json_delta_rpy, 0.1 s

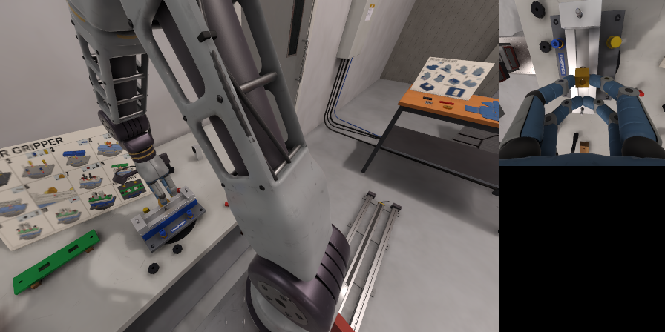R 694 56 124, -15 -1 -99, 99 1 -15, 15, tips 18 -15 146, 18 17 146, -18 7 143, -18 -5 143. Base. Camera 258 129 564, 51 -54 -66, -73 -69 0

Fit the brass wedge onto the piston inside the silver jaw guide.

{"arm": {"position": {"x": -0.4, "y": 0.6, "z": -0.7}, "grip": 0.00}}
